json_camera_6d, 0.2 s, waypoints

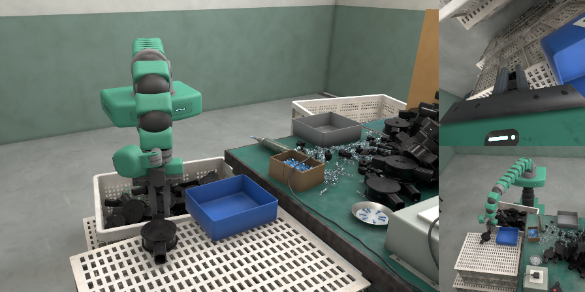R -135 152 866, 2 97 23, 99 -5 12, 17. Camera 473, 0 -92 -40
{"arm": {"position": [-0.135, 0.152, 0.866], "rotation": [-0.133, -0.226, 0.965, 0.991, -0.054, 0.124], "gripper": 0.017}}

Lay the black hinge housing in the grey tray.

{"arm": {"position": [-0.136, 0.151, 0.866], "rotation": [-0.124, -0.225, 0.966, 0.992, -0.050, 0.116], "gripper": 0.017}}
